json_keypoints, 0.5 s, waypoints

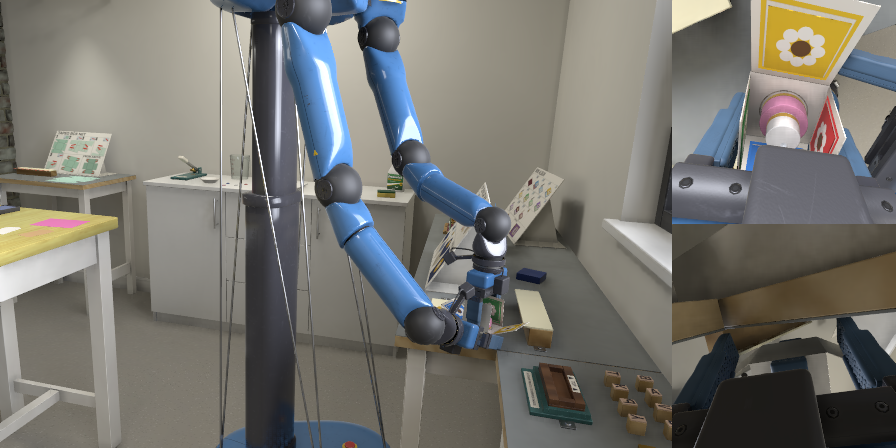R 465 -98 840, 30 88 -37, -95 33 0, 94. L 472 -74 863, 0 1 -100, -33 -94 0, 66. Base. Camera 619 -1194 1318, -41 89 -22, 90 42 4
{"right": {"points": [429.0, -203.1, 885.0, 519.0, -116.3, 840.3, 411.6, -79.2, 840.6]}, "left": {"points": [472.0, -74.3, 982.5, 457.8, -114.3, 862.3, 486.2, -33.1, 862.7]}, "base": [0.0, 0.0, 0.000]}

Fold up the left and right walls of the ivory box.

{"right": {"points": [429.5, -202.6, 885.0, 519.6, -115.9, 840.4, 412.0, -78.6, 840.6]}, "left": {"points": [471.8, -74.5, 956.0, 457.9, -114.0, 835.9, 485.9, -34.1, 836.2]}}
